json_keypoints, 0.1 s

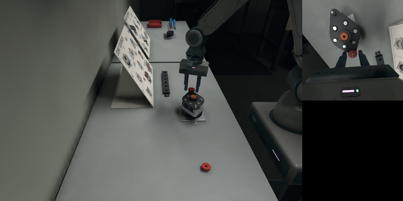R 421 -166 94, 0 0 -100, 95 -30 0, 37. Camera 572 650 563, 2 -84 -55, -100 -2 -1
{"arm": {"points": [420.8, -166.4, 214.4, 393.7, -157.3, 94.5, 448.2, -174.3, 94.4]}}

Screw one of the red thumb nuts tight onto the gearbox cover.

{"arm": {"points": [420.9, -165.3, 214.5, 393.8, -157.2, 94.4, 448.6, -172.9, 94.5]}}
